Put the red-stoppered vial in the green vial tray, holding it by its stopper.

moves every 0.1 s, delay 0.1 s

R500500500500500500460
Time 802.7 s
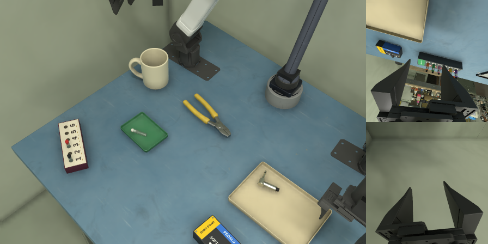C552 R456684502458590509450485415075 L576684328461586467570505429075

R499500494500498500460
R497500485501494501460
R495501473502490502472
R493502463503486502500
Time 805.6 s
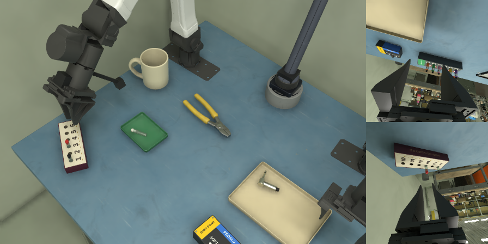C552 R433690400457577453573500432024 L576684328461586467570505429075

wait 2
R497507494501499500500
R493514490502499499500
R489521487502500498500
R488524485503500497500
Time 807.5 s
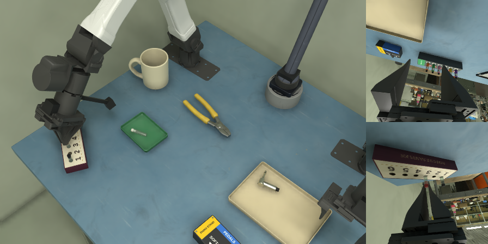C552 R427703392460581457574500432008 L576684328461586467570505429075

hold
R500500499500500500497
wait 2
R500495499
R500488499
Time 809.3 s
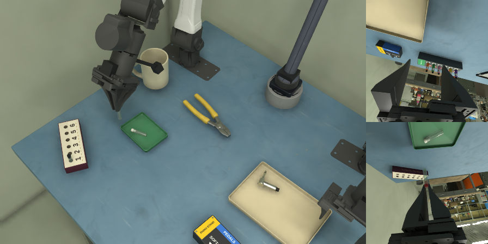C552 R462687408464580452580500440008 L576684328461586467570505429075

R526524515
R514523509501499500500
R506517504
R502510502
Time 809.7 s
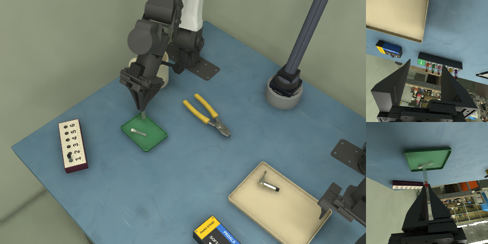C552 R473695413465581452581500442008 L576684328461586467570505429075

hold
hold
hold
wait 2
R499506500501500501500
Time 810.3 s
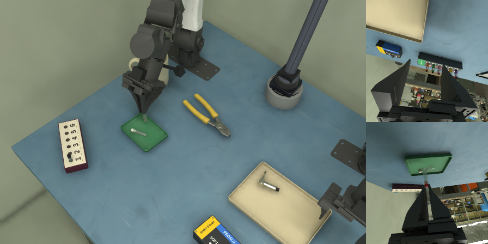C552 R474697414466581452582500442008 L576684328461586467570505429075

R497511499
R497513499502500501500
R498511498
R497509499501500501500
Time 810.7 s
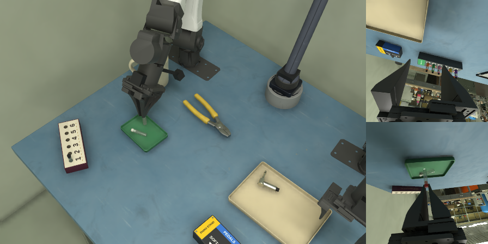C552 R473701413465581453581502442008 L576684328461586467570505429075

R498507499
R499504500500500501500
hold
hold
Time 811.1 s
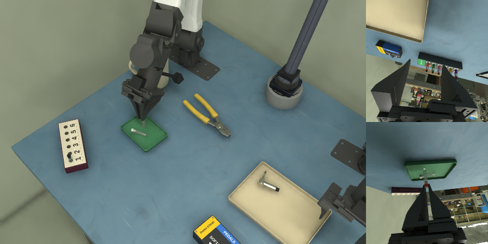C552 R472703412464581453582503442008 L576684328461586467570505429075

hold
hold
R500502501501500500534
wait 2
R499501501
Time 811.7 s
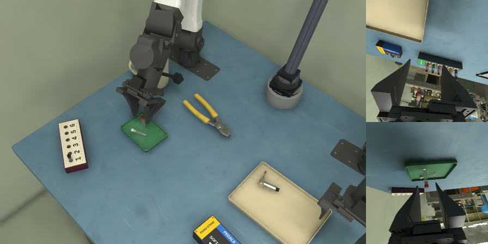C552 R473703412464581453582503442042 L576684328461586467570505429075

R501495503
R504485506
R506472510
R508459512
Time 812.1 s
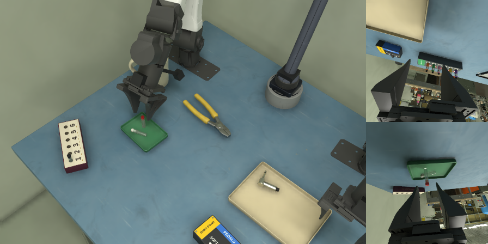C552 R473700414464581454582503442042 L576684328461586467570505429075

R510456513
R509460513
R507473511
R504486506
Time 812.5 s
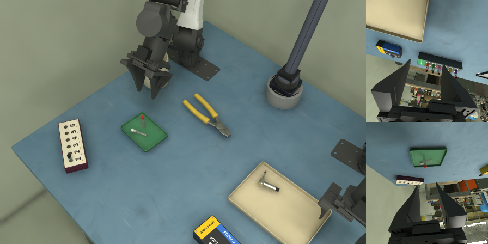C552 R477683419464581453582503443042 L576684328461586467570505429075

hold
hold
hold
hold
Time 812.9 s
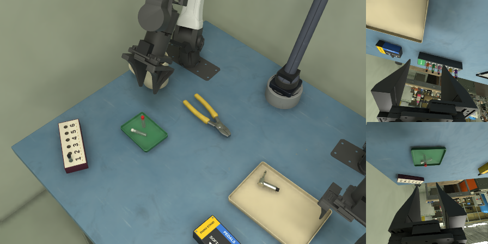C552 R478683420464581454582503443042 L576684328461586467570505429075

hold
hold
hold
hold
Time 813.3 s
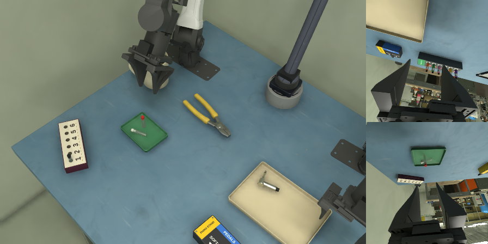C552 R478683420464581454582503443042 L576684328461586467570505429075

hold
hold
hold
hold
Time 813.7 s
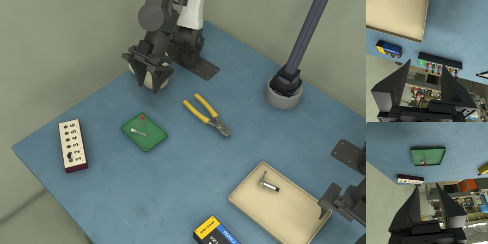C552 R478683420464581454582503443042 L576684328461586467570505429075

done
